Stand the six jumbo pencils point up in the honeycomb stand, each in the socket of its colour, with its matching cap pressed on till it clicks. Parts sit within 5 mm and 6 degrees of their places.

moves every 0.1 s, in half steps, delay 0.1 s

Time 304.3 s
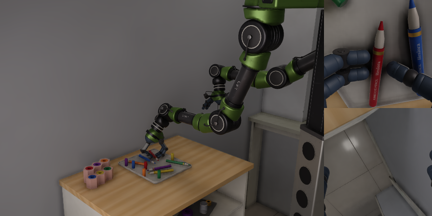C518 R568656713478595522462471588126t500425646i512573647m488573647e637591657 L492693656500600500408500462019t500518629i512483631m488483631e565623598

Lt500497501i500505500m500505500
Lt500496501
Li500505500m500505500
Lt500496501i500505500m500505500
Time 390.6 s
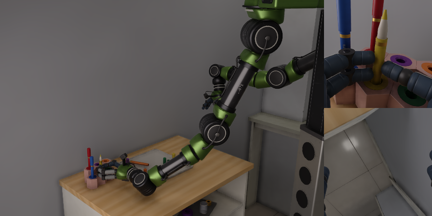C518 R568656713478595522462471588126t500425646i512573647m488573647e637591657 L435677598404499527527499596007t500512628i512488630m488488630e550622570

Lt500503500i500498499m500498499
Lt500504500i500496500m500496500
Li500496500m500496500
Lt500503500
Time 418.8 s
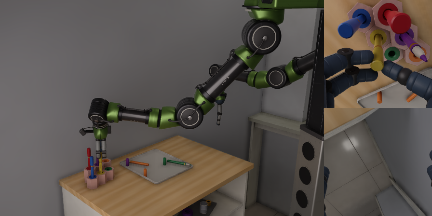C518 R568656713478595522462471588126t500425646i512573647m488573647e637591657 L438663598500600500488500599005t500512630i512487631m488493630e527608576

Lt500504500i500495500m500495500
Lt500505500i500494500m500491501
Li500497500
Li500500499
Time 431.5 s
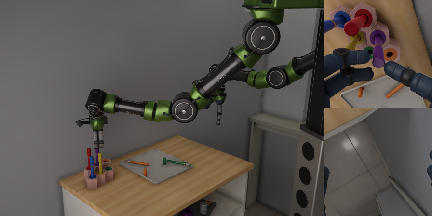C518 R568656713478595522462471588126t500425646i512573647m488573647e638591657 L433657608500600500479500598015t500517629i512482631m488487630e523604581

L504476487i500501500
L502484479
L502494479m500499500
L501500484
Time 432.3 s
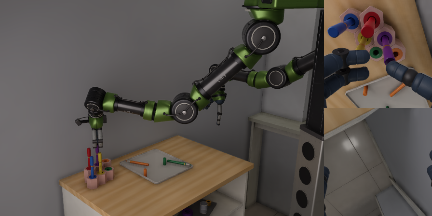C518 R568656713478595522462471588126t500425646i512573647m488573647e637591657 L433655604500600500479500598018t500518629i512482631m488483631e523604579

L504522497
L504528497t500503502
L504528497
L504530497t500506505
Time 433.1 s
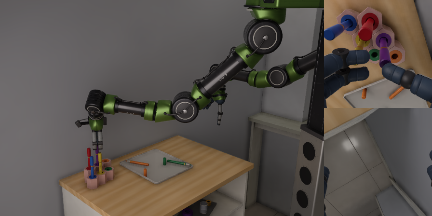C518 R569656713477595522462470588126t500425646i512573647m488573647e637590658 L432656605499600501480498598014t500513624i512482631m488483631e522603579

Lt500514511
Lt500515511
Lt500515511
Lt500516511
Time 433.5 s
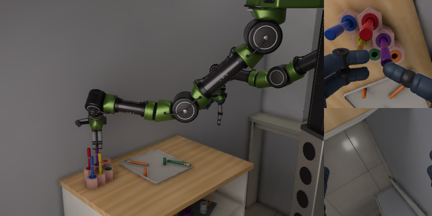C518 R569656713477595522462470588126t500425646i512573647m488573647e637590658 L432656605498600502480498598015t500515627i512482631m488483631e522603579

Lt500516510
Lt500516510
hold
hold
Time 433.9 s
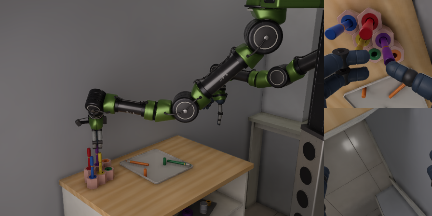C518 R569656713477595522462470588126t500425646i512573647m488573647e637590658 L432655605498600502480498598019t500518629i512482631m488483631e522603579

L506522499t500514508
L504508499498500498500t500514508
L504498501
L504490501498500500500t500509506
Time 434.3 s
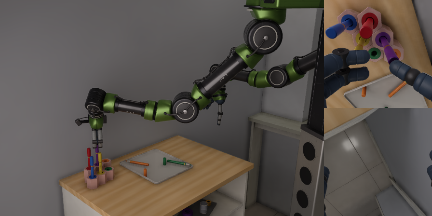C518 R568656713477595522462470588126t500425646i512573647m488573647e637590658 L432654605498600502480497598024t500523633i512482631m488483631e522603579

L515466513498502511500t500507504
L532444529498506523500t500503501
L563434551500514533500t500495497
L591446570502522534500t500490494
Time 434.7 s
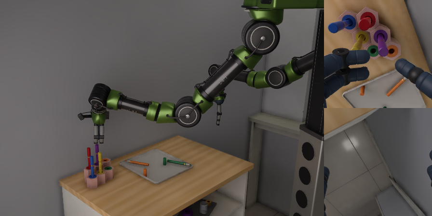C518 R568656713478595522462471588126t500425646i512573647m488573647e637591657 L434649608491600502482496598030t500530637i512482631m488483631e527607579

L607482581501530526500t500490494
L610518587499536515500
L602554585494540501500
L592578578492540491500t500499499
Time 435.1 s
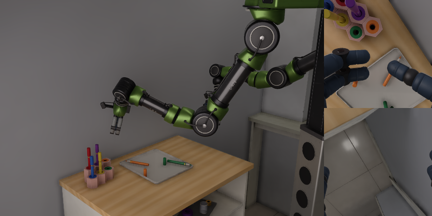C518 R568656713478595522462471588126t500425646i512573647m488573647e638591657 L452646622477597505501495600020t500519630i512482631m488483631e544618582

L581596570490540481500
L573606562489538476500
L564608549489534472500
L554604539491528473500
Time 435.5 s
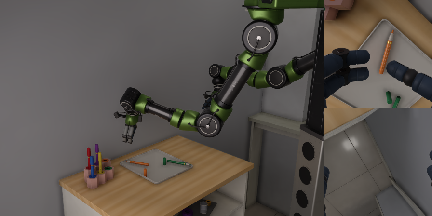C518 R568656713478595522462471588126t500425646i512573647m488573647e637591657 L466663635488599503524500597019t500519630i512482631m488483631e549620586

L539582523494520481500
L523554512498510488500
L511528502499504496500
hold
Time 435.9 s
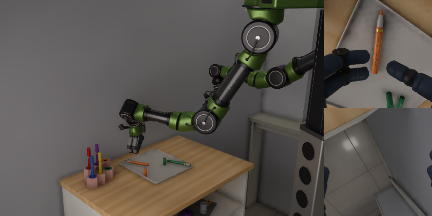C518 R568656713478595522462471588126t500425646i512573647m488573647e637591657 L472677639500600500535500594019t500519630i512482631m488483631e547619589

hold
hold
L502512498504500499500
L502526498506502497500
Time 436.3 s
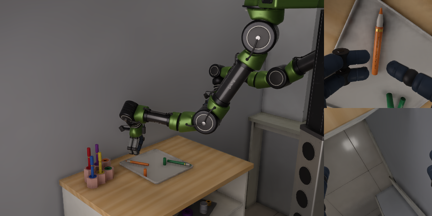C518 R568656713478595522462471588126t500425646i512573647m488573647e637591657 L472678639500600500535500594019t500519630i512482631m488483631e546618590

L501544496
L501550496
L502550498502500500500
L502540500
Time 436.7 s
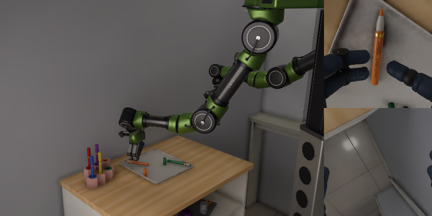C518 R568656713478595522462471588126t500425646i512573647m488573647e637591657 L472686639502600502536497593019t500519630i512482631m488483631e545618589

L502530500
L504522497
L502514498
L502508498
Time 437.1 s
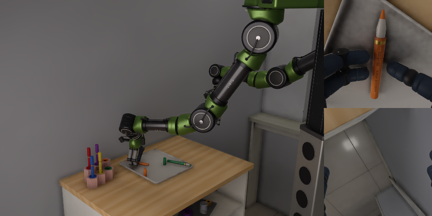C518 R568656713478595522462471588126t500425646i512573647m488573647e637591657 L472692639502600503536497593019t500519630i512482631m488483631e544617590

L502504500
hold
hold
Lt500496500i500505500m500504500
L502502498t500495500m500505500
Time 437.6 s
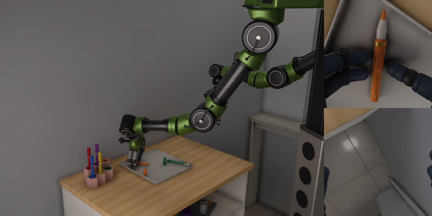C518 R568656713478595522462471588126t500425646i512573647m488573647e637591657 L472693639502600503536497593019t500518629i512482631m488483631e543617590

Li500505500m500505500
Lt500496500i500505500m500505500
Lt500496501i500505500m500505500
Lt500500501i500501500m500501500
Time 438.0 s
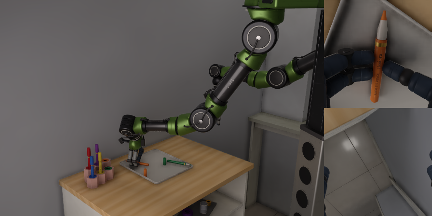C518 R568656713478595522462471588126t500425646i512573647m488573647e637591657 L472693639502600503536497593008t500513629i512488631m488488631e543617590

Lt500498499i500501499m500501499
Lt500497498i500502498m500502498
L504500499t500497498
Lt500496498i500503498m500503498
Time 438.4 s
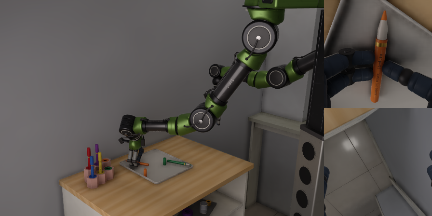C518 R568656713478595522462471588126t500425646i512573647m488573647e637591657 L472693639502600503536497593008t500513629i512488630m488488630e543617590

L504496497i500503499m500503499
L504492497
L504488497
L502484500
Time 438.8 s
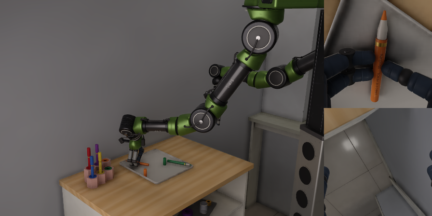C518 R568656713478595522462471588126t500425646i512573647m488573647e637591657 L472692639502600503536497593007t500512629i512489631m488488631e544617590

L502482500502500502500
L500478498503500504500
L499476496505500507500
L497470494508500509500
